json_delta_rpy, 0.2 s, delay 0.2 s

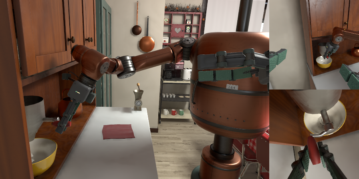R 758 -320 252, 42 -24 -87, -71 -69 -14, 24. L 650 128 507, 45 -88 -13, -86 -39 -33, 138. Camera 1035 318 568, -69 -68 -25, -71 71 3

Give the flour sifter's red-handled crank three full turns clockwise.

{"right": {"position": {"x": -21.2, "y": -21.4, "z": 1.2}, "grip": 0.14}, "left": {"position": {"x": 0.0, "y": -0.9, "z": -0.1}}}
